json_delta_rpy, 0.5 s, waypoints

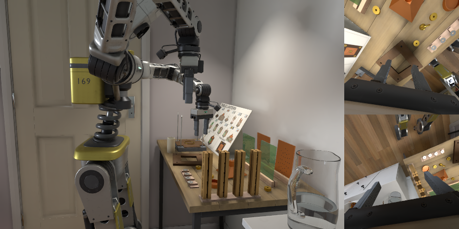R 284 -189 1144, 0 0 -100, 0 100 0, 110. L 385 232 941, -1 1 -100, -79 -61 0, 51. Base. Camera 232 -939 1199, 1 99 -14, 100 0 2

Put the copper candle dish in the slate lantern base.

{"left": {"position": {"x": 11.8, "y": -113.3, "z": -47.0}, "rotation": {"roll": -0.5, "pitch": 0.0, "yaw": 8.2}, "grip": 0.58}, "base": {"forward": 0.0, "left": -0.2, "turn_left": 0.0}}
